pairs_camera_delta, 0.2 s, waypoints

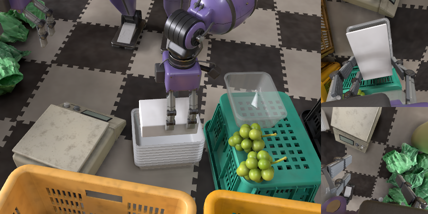R -380 -196 951, -4 69 73, -99 -14 9, 128. L 44 7 902, -3 69 72, -12 -72 68, 96. Camera 871, 4 -69 -73

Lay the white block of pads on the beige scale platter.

R: position x=+0 y=+0 z=+0 | L: position x=+0 y=-7 z=-6 rotation rx=+0.3 ry=+0.1 rz=-0.1 grip=-1
